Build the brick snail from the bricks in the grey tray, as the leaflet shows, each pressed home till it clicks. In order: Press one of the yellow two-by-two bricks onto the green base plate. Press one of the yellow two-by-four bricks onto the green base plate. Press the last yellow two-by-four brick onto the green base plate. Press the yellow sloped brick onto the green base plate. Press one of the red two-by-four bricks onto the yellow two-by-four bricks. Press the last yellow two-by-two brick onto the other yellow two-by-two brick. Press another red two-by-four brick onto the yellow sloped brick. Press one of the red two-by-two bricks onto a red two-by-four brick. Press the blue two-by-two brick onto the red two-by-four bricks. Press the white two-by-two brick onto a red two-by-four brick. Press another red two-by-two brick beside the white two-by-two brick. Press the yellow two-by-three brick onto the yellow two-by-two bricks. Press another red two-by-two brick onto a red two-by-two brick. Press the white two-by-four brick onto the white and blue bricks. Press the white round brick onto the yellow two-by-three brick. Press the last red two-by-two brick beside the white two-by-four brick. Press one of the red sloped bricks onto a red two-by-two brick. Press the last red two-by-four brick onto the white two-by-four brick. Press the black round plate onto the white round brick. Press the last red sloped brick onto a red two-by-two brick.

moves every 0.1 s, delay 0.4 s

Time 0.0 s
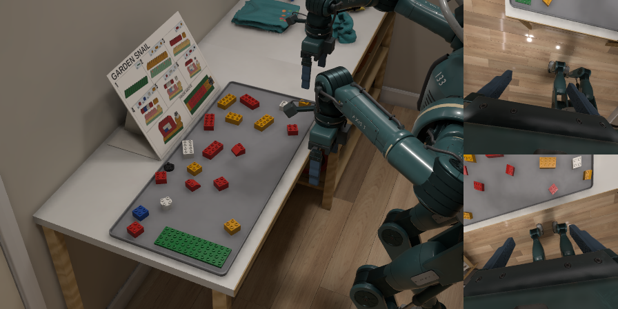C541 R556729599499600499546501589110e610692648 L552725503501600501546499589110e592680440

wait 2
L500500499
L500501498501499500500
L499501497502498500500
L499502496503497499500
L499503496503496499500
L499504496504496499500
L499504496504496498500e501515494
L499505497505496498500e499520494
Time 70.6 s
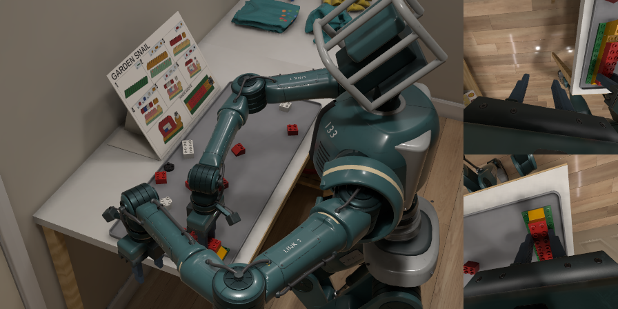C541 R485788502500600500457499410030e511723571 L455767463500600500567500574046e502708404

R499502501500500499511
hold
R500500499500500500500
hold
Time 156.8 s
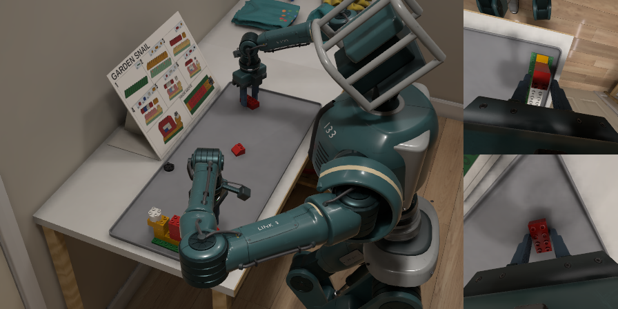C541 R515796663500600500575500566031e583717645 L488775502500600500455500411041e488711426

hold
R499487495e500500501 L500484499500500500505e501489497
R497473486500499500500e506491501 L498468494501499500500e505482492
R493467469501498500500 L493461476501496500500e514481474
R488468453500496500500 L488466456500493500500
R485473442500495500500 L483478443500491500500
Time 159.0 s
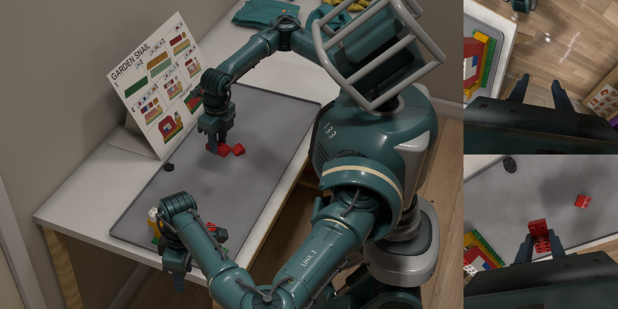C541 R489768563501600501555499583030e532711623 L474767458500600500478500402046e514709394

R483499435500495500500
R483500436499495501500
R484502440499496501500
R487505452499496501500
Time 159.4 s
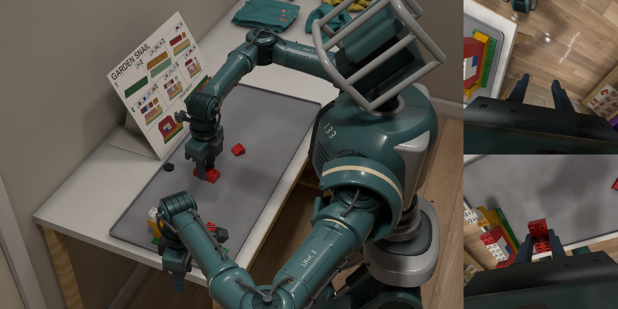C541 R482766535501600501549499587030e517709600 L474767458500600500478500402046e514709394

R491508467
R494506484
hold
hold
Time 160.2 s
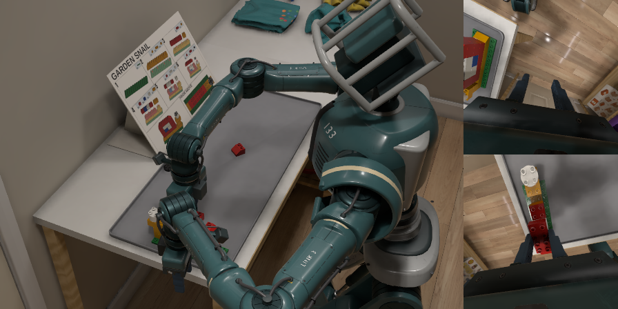C541 R474769506500600500543500590030e510711572 L474767458500600500478500402046e514709394

R505513499
R504509499
R503506499
R501504499
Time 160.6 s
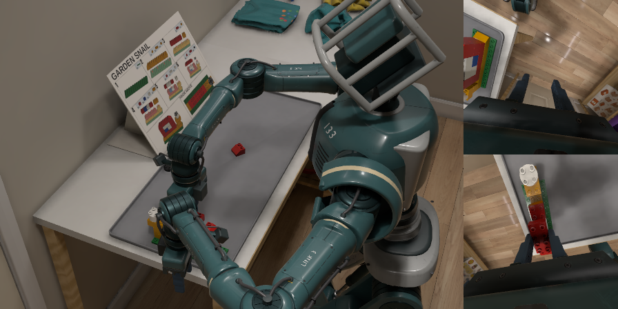C541 R475772506500600500543500590030e510713572 L474767458500600500478500402046e514709394

R500503499
R500504500
R500505500
R500506499
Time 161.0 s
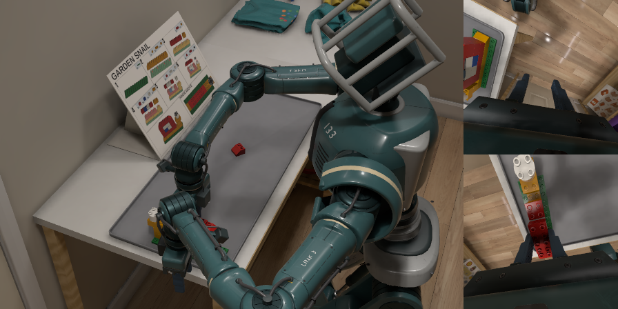C541 R476774505500600501544500590030e510714571 L474767458500600500478500402046e514709394

R500509499
R500512499
R500515500
R500517500
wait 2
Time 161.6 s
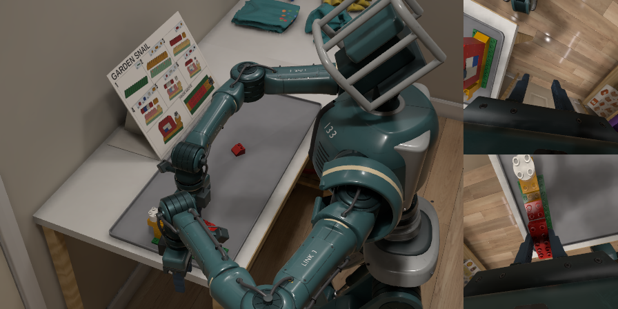C541 R476775505500600501544500590030e510714571 L474767458500600500478500402046e514709394

R500510499
R500505500500500500507
R500503499
R500502499500500500510
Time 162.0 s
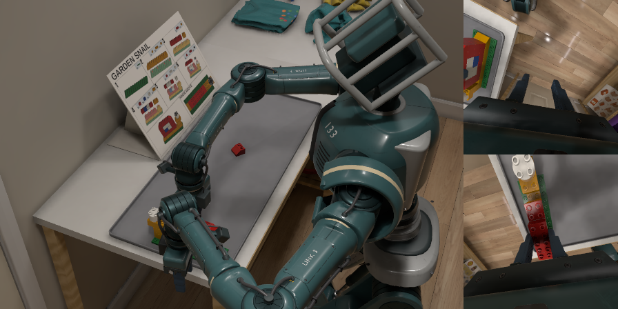C541 R476775505500600500544500590030e510715572 L475767458500600500478500402046e514709394

hold
hold
hold
R500497501
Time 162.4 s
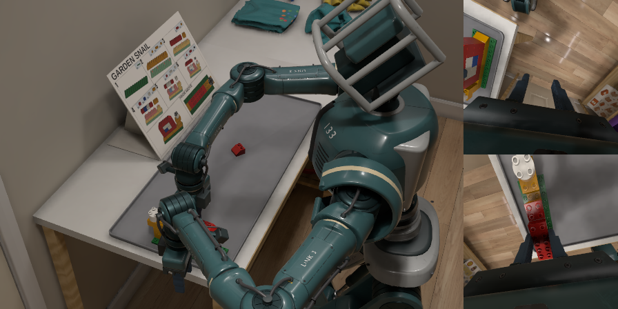C541 R476776505500600500544500590040e510715572 L474767458500600500478500402046e514709394

R500484501
R499471504
R494467521
R488471542500501499500
R483483557500503499500
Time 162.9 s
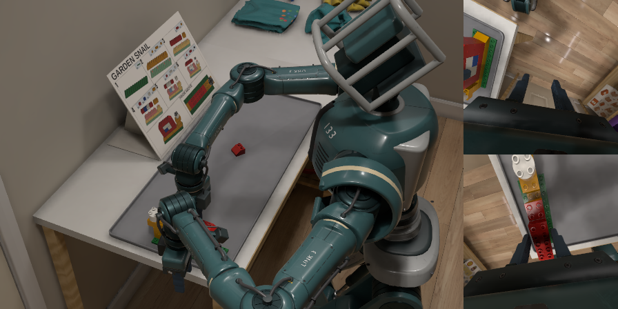C541 R476773505500600500544500590041e510713572 L474767458500600500478500402046e514709394

R482497562500503500500
R481506564500503500500
R482511563500503500500
R482515562
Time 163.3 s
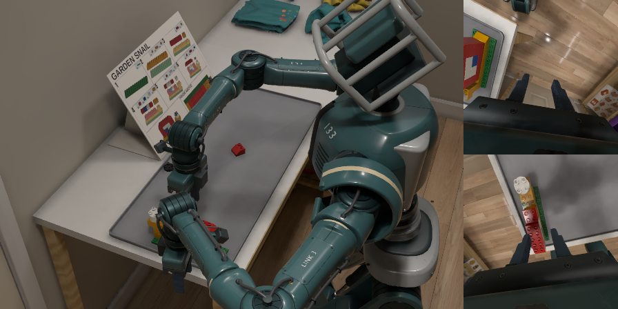C541 R471762521500600500546500589041e512708584 L474767458500600500478500402046e514709394

R481518562501502500500
R482522561501503500500
R483525559500503500500
R483530556500503500500
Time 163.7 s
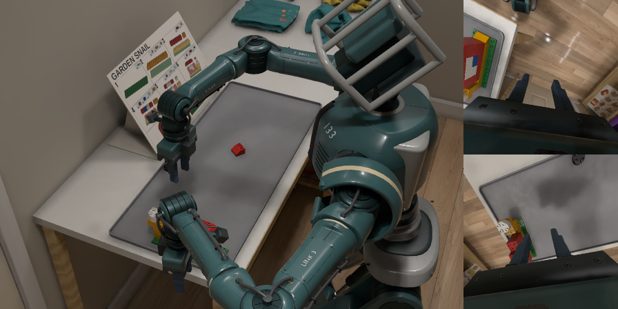C541 R464766548500600499549501587041e517710600 L474767458500600500478500402046e514709394

R485535550500503500500
R490534535
R494528519
R497516507
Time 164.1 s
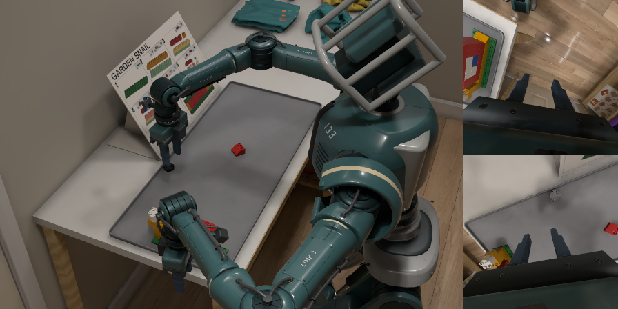C541 R456776573500600500552500585041e522715609 L474767458500600500478500402046e514709394

hold
hold
hold
hold
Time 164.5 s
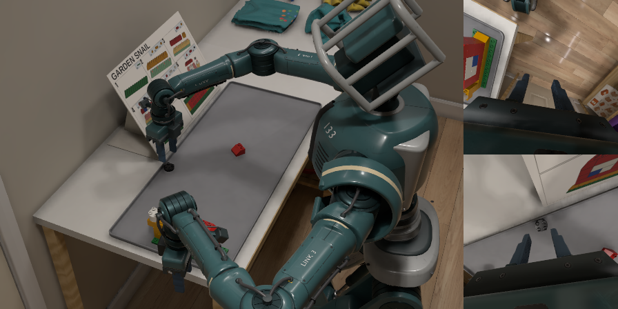C541 R453788583500600500554500584041e522721609 L474767458500600500478500402046e514709394

R500514500500499500500
R500526500
R501526499500499500500
R500516500
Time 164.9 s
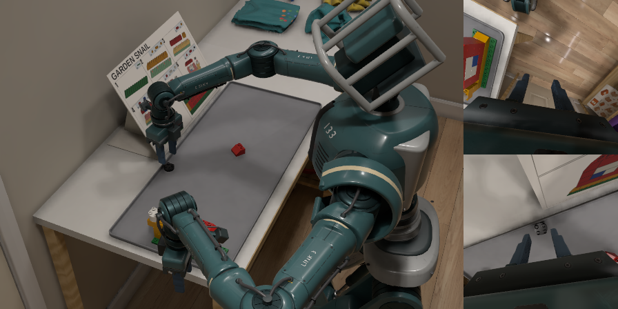C541 R453788583500600500554500584041e522721609 L474767458500600500478500402046e514709394

R500509500
R500506500
hold
hold
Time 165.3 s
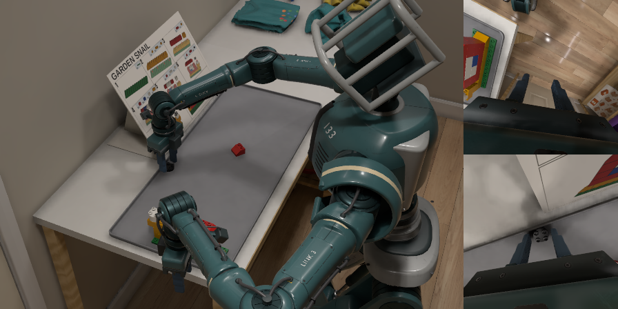C541 R453798583500600500552500585041e522725607 L474767458500600500478500402046e514709394

R500501500500500499503
R500499500500500499478
hold
hold
hold
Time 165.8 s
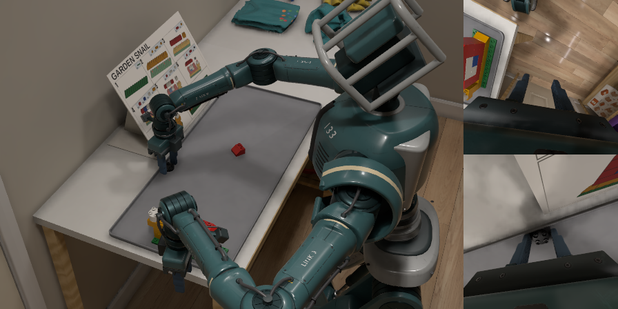C541 R454798583500600500553500585043e522726607 L474767458500600500478500402046e514709394

hold
hold
hold
hold
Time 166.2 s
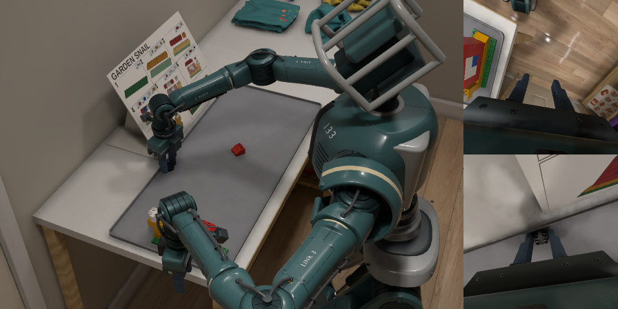C541 R453798583500600500552500585031e522726607 L474767458500600500478500402046e514709394

R500487497
R500473492500499500500
R500462479
R499461464500498500500
R499465452500497500500
R499471445500497500500
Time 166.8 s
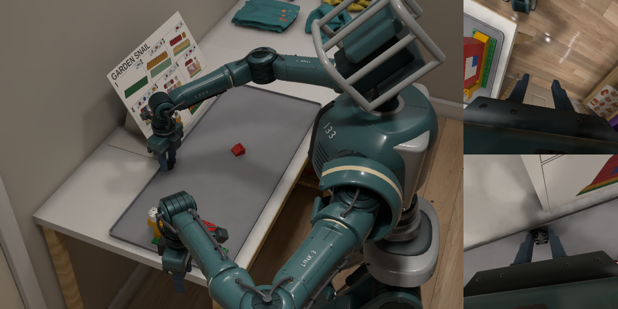C541 R453790581500600500552500586031e522723608 L474767458500600500478500402046e514709394

R499478442500498500500
R498482440500498500500
R498487440500497500500
R498490439500496500500
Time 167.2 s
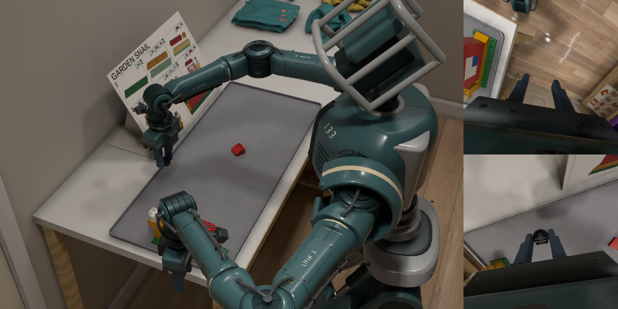C541 R453778563500600500549500587031e517716601 L474767458500600500478500402046e514709394

R499495440500497500500
R499499443500497500500
R499504456
R499508470
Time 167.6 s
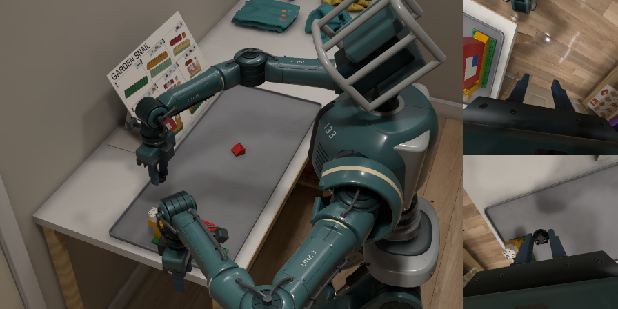C541 R452771534500600500545500589031e511713583 L474767458500600500478500402046e514709394

R499507486
hold
R500500500
hold
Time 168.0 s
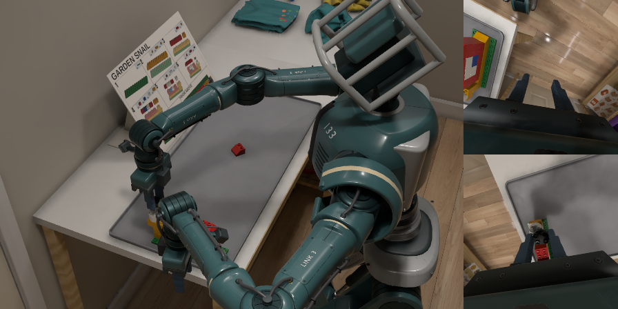C541 R452773517501600500543499590031e510714564 L474767458500600500478500402046e514709394

R500500500
R498504502
R497508504
R498508503
R499505501
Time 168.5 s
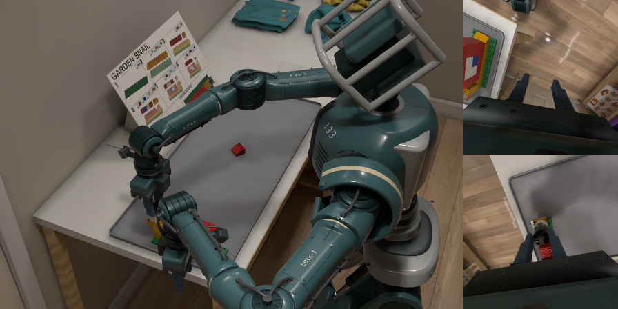C541 R452773517500600500543500590031e510714563 L474767458500600500478500402046e514709394

R499503500
R499503500
R500504500
R500505500
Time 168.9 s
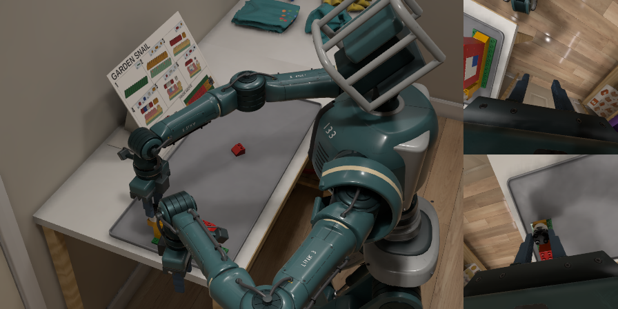C541 R451776518500600500543500590031e510716563 L474767458500600500478500402046e514709394

R500507500
R500510500
R500513500
R500514500
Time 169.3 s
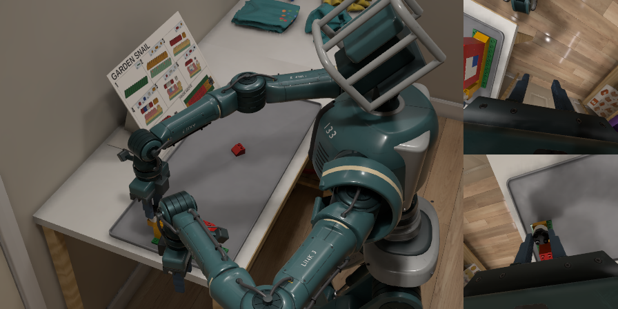C541 R451777518500600500543500590031e510716562 L474767458500600500478500402046e514709394

hold
hold
R500509500
R500505500500500500507
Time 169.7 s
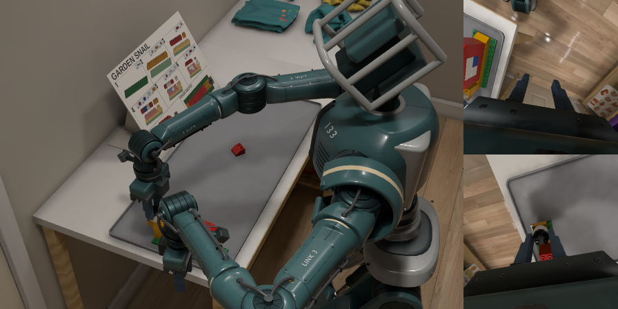C541 R451777518500600500543500590031e510717562 L475767458500600500478500402046e514709394

R500503500
R500502500500500500510
R500502500500500500506
R500499500
R501491500
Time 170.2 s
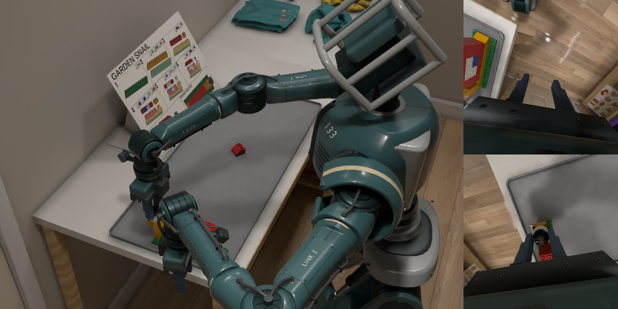C541 R451777518500600500543500590031e510716563 L474767458500600500478500402046e514709394

R501484500
R500486500
R500494500
hold
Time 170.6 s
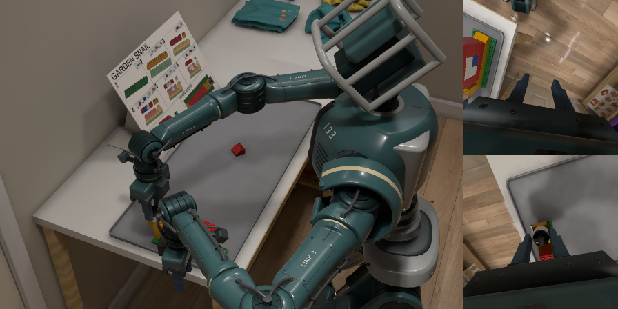C541 R451777518500600500543500590037e510716563 L474767458500600500478500402046e514709394

hold
R500500500500500500476
hold
hold
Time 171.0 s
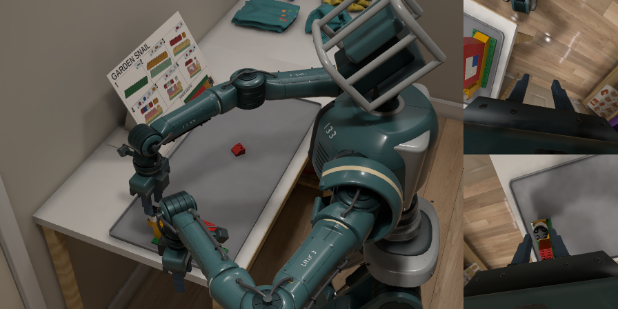C541 R451773518500600500543500590037e510714564 L474767458500600500478500402046e514709394

hold
hold
hold
hold
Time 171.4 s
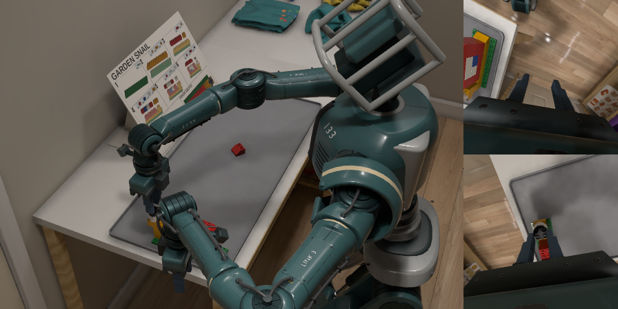C541 R451773518500600500543500590015e510714564 L474767458500600500478500402046e514709394

R500503500
R500507500
R500510500
R500510500
R500512500
R500515500
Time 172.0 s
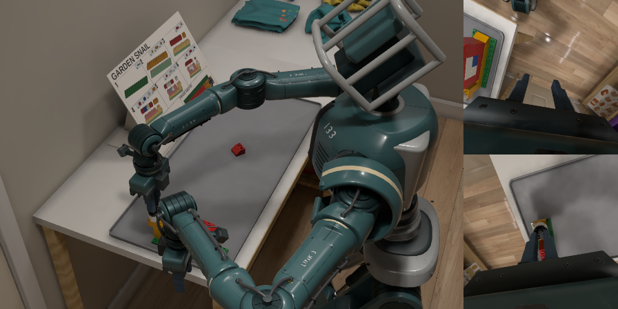C541 R451774518500600500543500590013e510715564 L474767458500600500478500402046e514709394

R500516500
hold
hold
R500509500
